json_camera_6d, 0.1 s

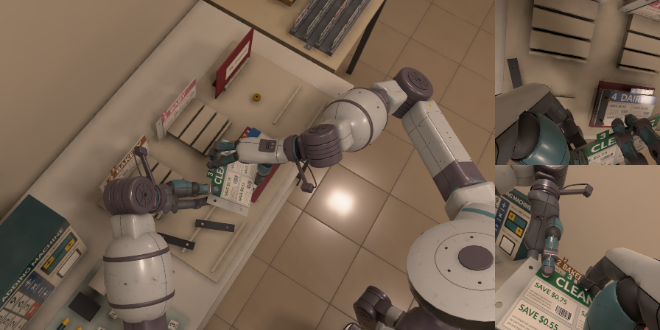R -30 14 1315, -44 38 81, -88 -38 -30, 112, tips 21 -9 153, 30 123 156, 6 122 155. L -87 65 1266, 92 -9 38, 34 -34 -88, 0, tips 22 -49 153, 30 -69 154, 6 -68 154. Base. Camera 1386, 9 -41 -91
{"right": {"position": [-0.030, 0.014, 1.315], "rotation": [-0.196, 0.842, -0.503, -0.876, -0.381, -0.295], "gripper": 0.112, "thumb": [0.021, -0.009, 0.153], "index": [0.030, 0.123, 0.156], "middle": [0.006, 0.122, 0.155]}, "left": {"position": [-0.087, 0.065, 1.266], "rotation": [-0.204, -0.938, 0.280, 0.336, -0.336, -0.880], "gripper": 0.000, "thumb": [0.022, -0.049, 0.153], "index": [0.030, -0.069, 0.154], "middle": [0.006, -0.068, 0.154]}, "base": [0.000, 0.000, 0.000]}

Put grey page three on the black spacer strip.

{"right": {"position": [-0.030, 0.014, 1.315], "rotation": [-0.195, 0.842, -0.503, -0.877, -0.380, -0.295], "gripper": 0.117, "thumb": [0.021, -0.013, 0.152], "index": [0.030, 0.125, 0.156], "middle": [0.006, 0.127, 0.155]}, "left": {"position": [-0.087, 0.065, 1.266], "rotation": [-0.204, -0.938, 0.280, 0.335, -0.335, -0.880], "gripper": 0.000, "thumb": [0.022, -0.060, 0.149], "index": [0.030, -0.062, 0.151], "middle": [0.006, -0.064, 0.152]}, "base": [0.000, 0.000, 0.000]}
